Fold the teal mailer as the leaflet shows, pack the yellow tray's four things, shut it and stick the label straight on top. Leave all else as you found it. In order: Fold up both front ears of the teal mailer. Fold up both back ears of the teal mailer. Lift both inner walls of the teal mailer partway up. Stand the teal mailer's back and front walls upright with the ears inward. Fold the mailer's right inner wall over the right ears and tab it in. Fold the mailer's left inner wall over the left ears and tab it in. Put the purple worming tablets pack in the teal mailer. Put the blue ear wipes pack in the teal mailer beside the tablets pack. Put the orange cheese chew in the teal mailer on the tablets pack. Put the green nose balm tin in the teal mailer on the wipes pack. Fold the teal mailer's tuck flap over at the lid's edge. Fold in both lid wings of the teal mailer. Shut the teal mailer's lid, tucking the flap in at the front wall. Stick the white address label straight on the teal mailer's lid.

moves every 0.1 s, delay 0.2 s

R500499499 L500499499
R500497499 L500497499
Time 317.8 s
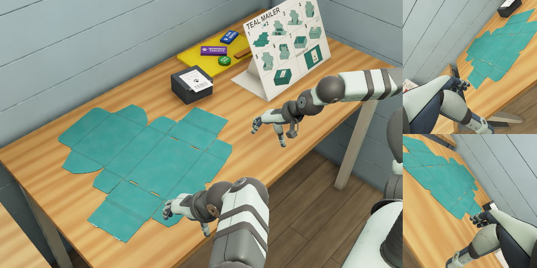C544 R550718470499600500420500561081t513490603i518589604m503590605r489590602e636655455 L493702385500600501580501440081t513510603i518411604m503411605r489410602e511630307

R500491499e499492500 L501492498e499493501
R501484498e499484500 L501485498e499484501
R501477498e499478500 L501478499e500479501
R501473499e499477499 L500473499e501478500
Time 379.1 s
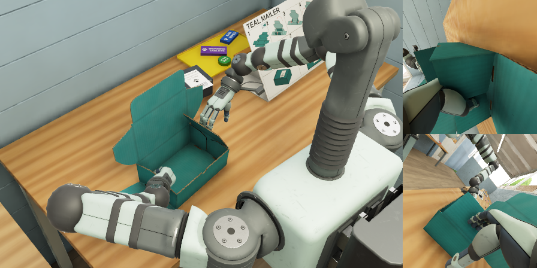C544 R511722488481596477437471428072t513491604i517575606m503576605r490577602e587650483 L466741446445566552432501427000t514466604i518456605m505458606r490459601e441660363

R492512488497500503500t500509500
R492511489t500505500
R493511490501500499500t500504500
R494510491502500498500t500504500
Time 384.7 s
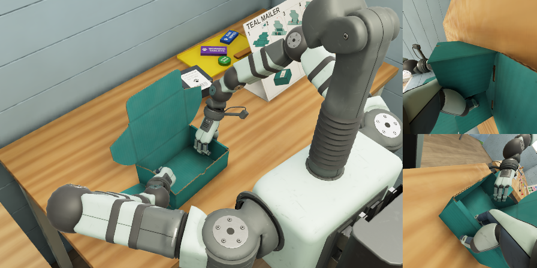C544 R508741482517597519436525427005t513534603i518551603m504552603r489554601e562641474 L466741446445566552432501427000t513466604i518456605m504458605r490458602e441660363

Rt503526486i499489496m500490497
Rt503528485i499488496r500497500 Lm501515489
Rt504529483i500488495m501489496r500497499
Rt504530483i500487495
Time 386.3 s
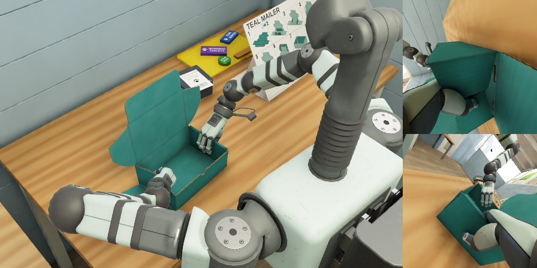C544 R508743483488599488435483425002t514537601i520552604m503552605r490553602e576657482 L466741445445565552432501427000t513466604i518456605m503458605r490459601e441660364

Rt499491500i501500500r500499500
Rt499483500m500499500r500499500 Lr500502499
Rt499482500i500498500
Rt500487500
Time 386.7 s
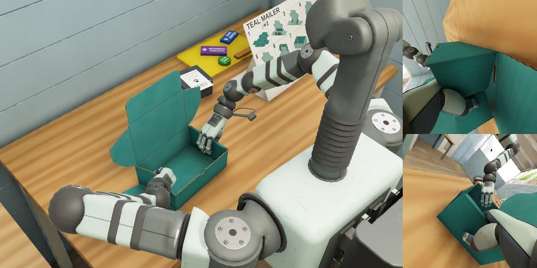C544 R508744483489599488435484426006t514535600i520554605m503554605r490554602e576658482 L466741445445566552432501427000t513466604i518456605m503458605r490459602e441660364

Rt499495501
Rt500502502
Rt500505501
hold
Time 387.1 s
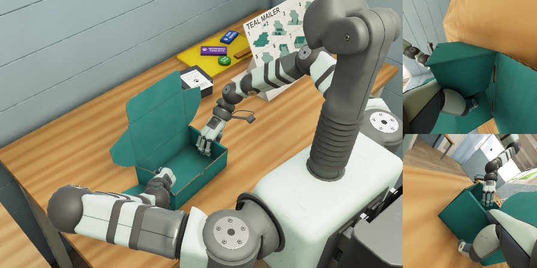C544 R508745482489599488435483426020t513520601i520553605m503553605r490553602e576658482 L466741445445566552432501427000t513466604i518456605m503458605r489459601e441660364

hold
R502508499 L500500500t502472485i498520489m501512491
R502509499500499499500t500499500 L500500499t501488496i499508497m501505497r500501500
R501511498t500499500 Lt500501500i500499500m499500500r500499500
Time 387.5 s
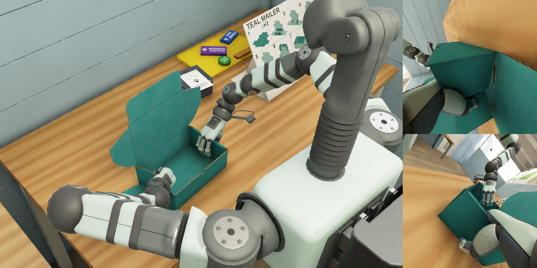C544 R508745482489599488435483426015t513525602i520553605m503553605r490553602e576658482 L466741445445566552432501427000t513466604i518456605m503458605r489459602e441660364

R501512498500500498500t500501500 L501499499m500499500
R502513498 Li500499500m500499500r500499500
R502514498t500502500 L501499500t500500499m500499499r500498500
R502515498 Lt499502499i500498499m499498499r500497500
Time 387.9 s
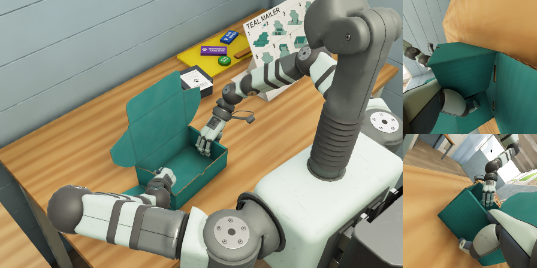C544 R507745482488599488436483425015t513525602i520552605m503552605r490553602e575658482 L466741445444565552432500427001t513468604i518453606m503456605r489458602e441660363

R502515497t500501500 L503496498t499506499i500494499m499493499r500492500
R503514497 L510480491t499510500i500490499m500489500r500490500
R503512498 L517464483500500500500t499514501i500489501m500487501r500487500
R503511498 L516462480497499497500t500513501i500488501m501487501
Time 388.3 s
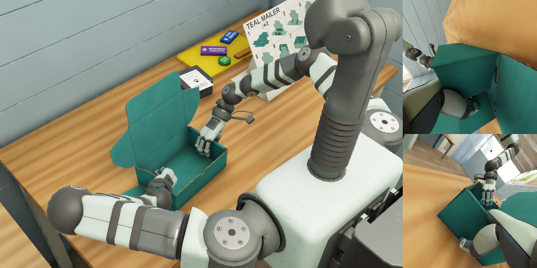C544 R507745482487598488436483425013t513526602i520552605m503552605r490553602e575659482 L468737443444564553432500427012t513474603i518448605m503450604r489451602e440658362

R503509498 L510469480493498492500t500511501i500489501m500488501r500487501
R503507498i500501500 L502476479488497486500t500510500i500489500m500488500r500488501
R503506498 L495480475483496480500t500510500i500489500m500489500r500487501
L489485471483495480500t500511500i500488500m500489500r500487500e506472466
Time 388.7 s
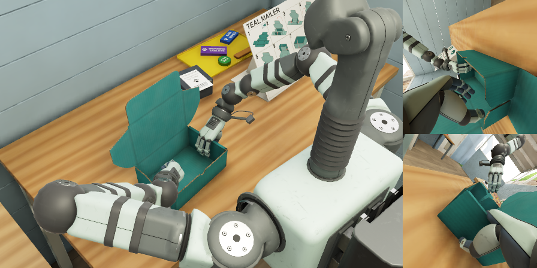C544 R507745482488599488436483425013t513526602i520553605m503552605r490553602e575658482 L473723433454578543434502425044t512489605i518433606m503433605r489435603e441642353

R502506498 L483491470485495482500t500511500i500488500m500489500r500487499
Ri500499500 L475499467488495485500t500512500i500488500m500488500r500487499
L468504464491494488500t500511499i500490499m500488500r500488500
L464507460492494489500t501511497i500490497m500488499r501491500
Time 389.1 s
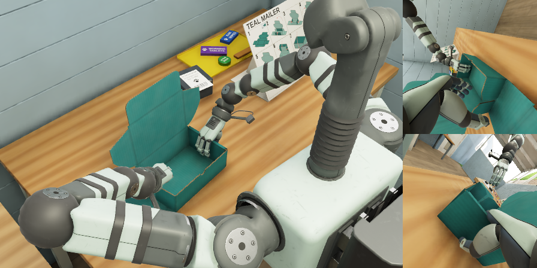C544 R507745482489599488436483425014t513526602i520553605m503552605r490553602e575658482 L465721419474594523440502420073t512503605i518417606m503419606r489419602e443635337

L463508458492494489500t501511496i500490496m500489497r500489498
L463508458491493489500t500512494i500489494m500489495r500489495e507521461
L463508458491493489500t499511494i500489493m500489494r500488494
L463509460492494490500t499511493i500489492m500489493r500492495
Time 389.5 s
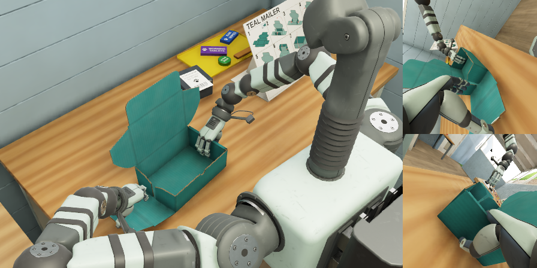C544 R507745482489599488436483425013t513526602i520552605m503552605r490553602e575658482 L451724403487598511447502415081t513515601i518407602m503407603r489407600e445643317

L462512464492495492500t499511492i500488492m500488492r500489492
L460520474492496496500t501510492i500490492m501489491
L461528484493498500500t501506495m501493494r500491493
L477531495496500501500t501503496
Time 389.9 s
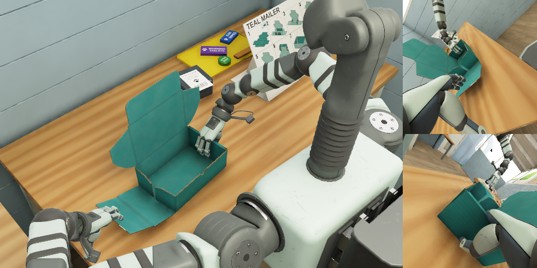C544 R507745482489599488435483425013t513526602i520552605m503552605r490553602e575658482 L435730387499600499454499411081t512528592i518393592m503393594r489395592e447647313

L495530501t500501498m500499499
L503518502
L502506501
hold
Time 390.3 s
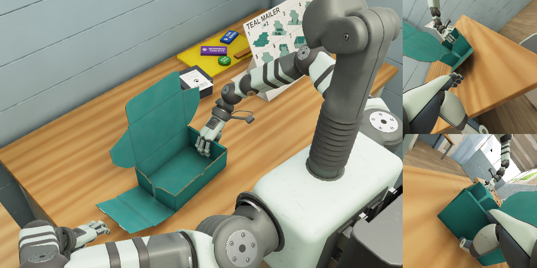C544 R507745482489599488436483425013t513526602i520552605m503552605r490553602e575658482 L430742386498600496454495411081t513531589i518390589m504389591r489390588e443647321

hold
hold
L512501509501499500500
L523502519502498499500
L525497526503501498500
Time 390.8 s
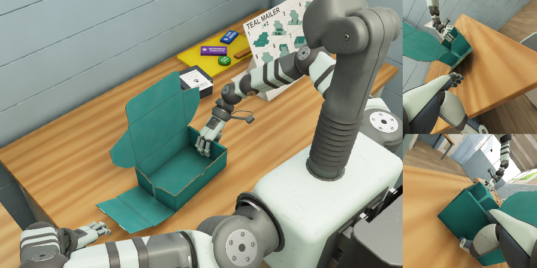C544 R507745482489599488436483425013t513526602i520552605m503552605r490553602e575658482 L431742388498600497454496411081t513531589i518390589m504389591r489390588e443648321

L522489528503505499500
L519481527501507499500
L517477525500507500500
L511484515
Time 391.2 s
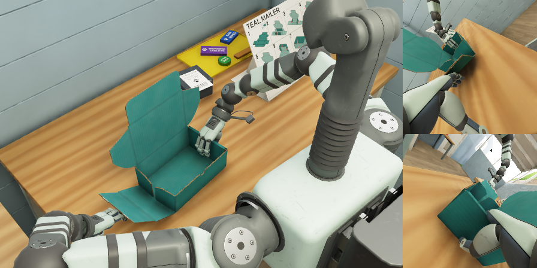C544 R507745482489599488436483425013t513526602i520552605m503552605r490553602e575658482 L440738399500600499450499413081t513531589i518390589m504389591r489390588e442645328

L504494505
L501499500
hold
L502497501500501500500t500499502i500501502m500502502r500502501
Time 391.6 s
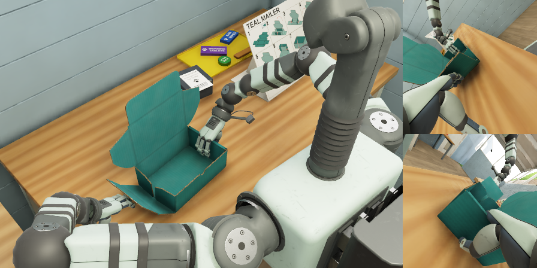C544 R507745482489599488436483425013t513526602i520552605m503552605r490553602e575658482 L443734403499600500447499415081t513531589i518390589m503389591r489390588e442642330

L507487510500503500500t500495505i500505504m500505504r500505504e500497505
L513478520501504499500t500492507i500508507m500508507r500508507e500493511
L517476525503505498500t500489508i500511508m500510508r500510508
L519479527504506497500i500511508m500511508r500511508
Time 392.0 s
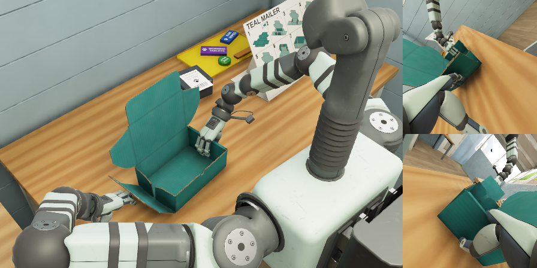C544 R507745482489599488436483425013t513526602i520552605m503552605r490553602e575658482 L446729407500600500444500417081t513527593i518394593m504394595r489394592e442641332

L521485529506507495500t500494504i500512507m500511507r500512507
L521489530507506494500t500496502i500511506m500511505r500512505
L522493529507504494500t500496503i500511505m500511503r500512503
L523497528508502494500t500494503i500510503m500511501r500511501
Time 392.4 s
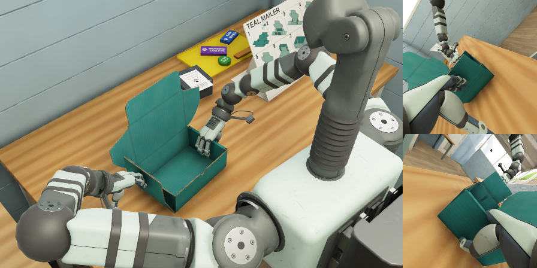C544 R507745482489599488436483425013t513526602i520552605m503552605r490553602e575658482 L454722420507599508437510423081t513518599i518408602m504408604r489408601e441639340

L523502526508500494500t500493503i500509501m500511500r500510501
L522506524507499494500t500493503i500509500m500510500r500510500
L515506516507500494500t500492502i500508500m500511500r500510500
L509505510508500494500t500491502m500505500r500505500
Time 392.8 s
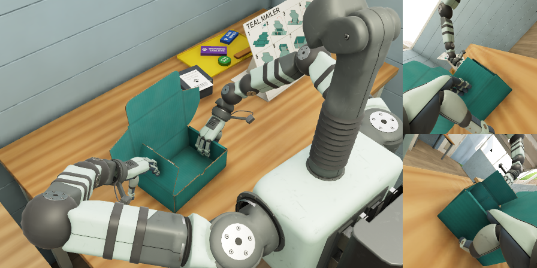C544 R507745482489599488436483425013t513526602i520552605m503552605r490553602e575658482 L465723432517597519438525426073t513510603i518426605m504424605r489423602e440643347

L508507508507500495500t500491501i500503500m500504500r500505500
L509510510505500496500t500491500
L510511511503500497500t500490500i500499500
L510512510t500497500i499500500m500501500
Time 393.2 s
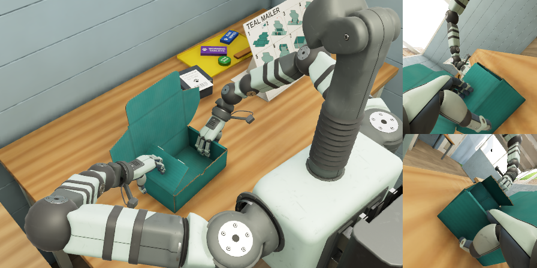C544 R507745482489599488436483425013t513526602i520552605m503552605r490553602e575658482 L468726437524593528440537429055t513499605i518432605m504430605r489429602e439649349

L508511508499500501500t501485500i500507499m500504500
L507510506498500502500t501473497i500515498m500507499
L505509505498500502500t502471495i500515498m500507499
L505508504498500502500t500502500i500493501m500496501
